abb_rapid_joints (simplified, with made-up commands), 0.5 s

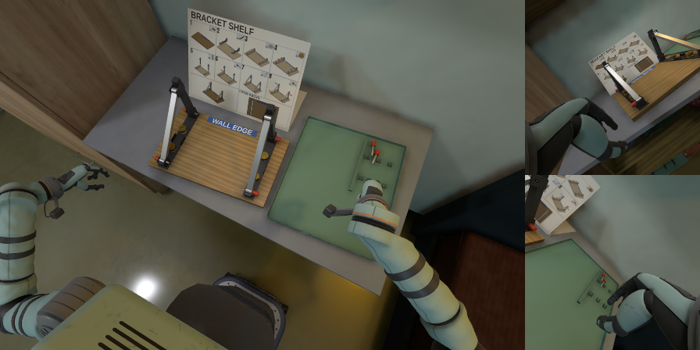R joints 77 61 -41 114 90 -112 98, 572 -184 181, 7 -1 -100, 100 -3 7, 12, tips 13 22 104, 13 57 105, 6 36 62. L joints -25 44 62 122 114 -83 17, 312 516 108, 26 -23 -94, -96 -8 -25, 13, tips 13 -22 104, 13 -57 106, 6 -37 62. Torso joints 166. Base. Camera 298 -83 833, 31 22 -92, 46 -89 -5
T_ROB_R: MoveAbsJ [77.1,61.0,-41.3,113.6,89.9,-111.8,98.0], v10, fine, tool0;
T_ROB_R: g_MoveTo 11.7;
T_ROB_R: Set_thumb [12.9,22.3,104.3];
T_ROB_R: Set_index [13.0,57.1,105.3];
T_ROB_R: Set_middle [5.7,36.1,61.8];
T_ROB_L: MoveAbsJ [-25.4,43.6,61.7,121.7,113.7,-82.9,16.8], v10, fine, tool0;
T_ROB_L: g_MoveTo 12.7;
T_ROB_L: Set_thumb [12.5,-21.7,104.3];
T_ROB_L: Set_index [13.0,-57.1,105.6];
T_ROB_L: Set_middle [5.6,-36.9,62.0];
Set_torso [165.7];
Set_base [0.0,0.0,0.0];

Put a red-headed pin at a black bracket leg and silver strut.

T_ROB_R: MoveAbsJ [69.0,57.2,-35.7,109.4,79.7,-92.6,65.3], v80, fine, tool0;
T_ROB_R: g_MoveTo 11.9;
T_ROB_R: Set_thumb [12.8,21.8,104.3];
T_ROB_R: Set_index [12.9,57.3,105.3];
T_ROB_R: Set_middle [5.7,36.1,61.9];
T_ROB_L: g_MoveTo 12.3;
T_ROB_L: Set_thumb [13.2,-22.0,104.3];
T_ROB_L: Set_index [13.0,-57.2,105.6];
T_ROB_L: Set_middle [5.6,-36.9,62.1];
Set_base [-0.1,0.0,0.0];
